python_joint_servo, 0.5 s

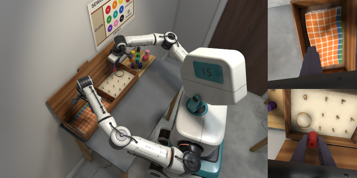R joints 109 34 -97 72 -88 90 -129, 612 -246 136, 25 -6 -97, 24 97 0, 28. L joints 104 8 -89 46 99 -102 -65, 591 95 131, 0 0 -100, 97 -24 0, 0. Torso joints 205. Base. Camera 200 529 1107, 19 -55 -81, -94 -34 1
right.servo_j([1.906, 0.595, -1.686, 1.259, -1.531, 1.565, -2.250])
right.gripper.move(0.028)
left.servo_j([1.821, 0.135, -1.561, 0.796, 1.721, -1.776, -1.131])
left.gripper.move(0.000)
torso.move(0.205)
base.move(0.000, 0.000, 0.000)

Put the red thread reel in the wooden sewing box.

right.servo_j([1.895, 0.355, -1.699, 1.080, -1.508, 1.549, -2.192])
right.gripper.move(0.025)
